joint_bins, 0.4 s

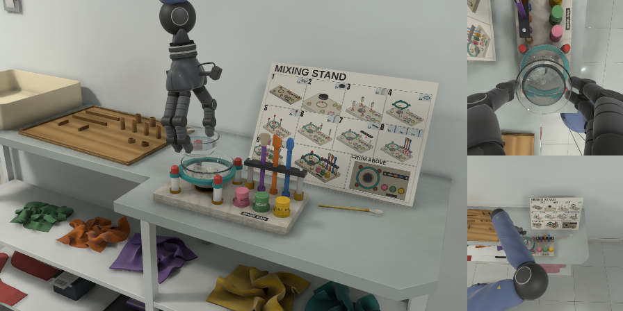R joints 114 45 -126 112 -75 2 -48, 720 -359 144, 5 -17 -98, -94 -34 1, 90, tips 0 -61 177, 15 53 178, -15 51 178. Torso joints 743. Base. Camera 133 -1138 518, 62 68 -40, 75 -66 3

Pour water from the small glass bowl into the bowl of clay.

128 128 128 128 128 128 128 126 128 128 128 128 128 128 128 128 128 128 128 128 128
